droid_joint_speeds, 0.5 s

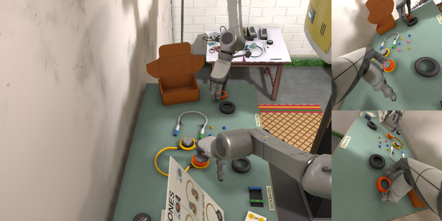R joints 48 63 -114 116 -24 -23 82, 378 -182 16, 0 0 -100, 51 86 0, 54, tips 13 16 134, 26 87 135, 7 86 135, -11 44 71. L joints 30 71 -74 123 41 -28 12, 450 247 66, 0 0 -100, -50 87 0, 104, tips 9 10 133, 26 -112 135, 6 -112 135, -11 -44 71. Torso joints 850. Camera 528 898 887, 7 -74 -67, -100 -3 -6

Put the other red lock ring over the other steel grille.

[-0.01, 0.00, 0.01, 0.00, 0.00, 0.00, 0.01, 0.55, -0.001, -0.005, 0.000, 0.001, -0.008, 0.000, 0.002, -0.001, 0.000, 0.000, 0.000, 0.000, 0.00, 0.00, 0.00, 0.00, 0.00, 0.00, 0.00, 0.00, 0.000, 0.000, 0.000, 0.000, 0.000, 0.000, 0.000, 0.000, 0.000, 0.000, 0.000, 0.000, 0.000]
